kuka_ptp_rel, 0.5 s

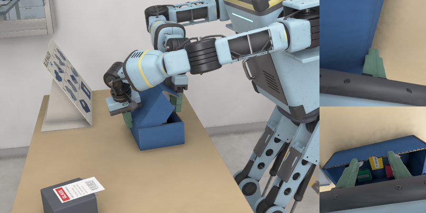R joints 107 14 -99 108 77 -83 95, 403 1 899, 9 0 -100, 0 100 0, 60. L joints 105 3 -106 48 114 -71 -49, 575 0 853, -17 -25 -95, 98 0 -17, 0. Torso joints 448. Base. Camera 809 1463 1487, -22 -91 -36, -97 25 -5

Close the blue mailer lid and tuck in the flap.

R: PTP_REL {A1 0.90, A2 -0.48, A3 -1.32, A4 3.61, A5 -5.60, A6 -0.86, A7 5.31}
L: PTP_REL {A1 0.06, A2 0.11, A3 -0.03, A4 0.30, A5 -0.04, A6 0.09, A7 0.17}
L: GRIP(3.0)
